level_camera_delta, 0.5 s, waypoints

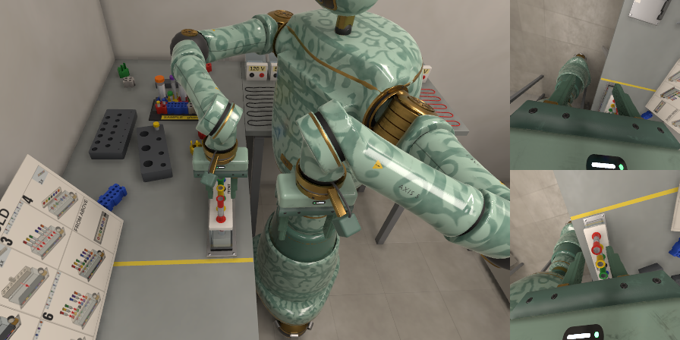R -45 592 500, 0 100 0, -100 0 -5, 40. L 110 478 325, 1 100 0, -100 1 -7, 68. Base. Camera 805, 4 72 70, 100 -5 0

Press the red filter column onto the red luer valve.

R580438502500500500500 L500500500 B500500500
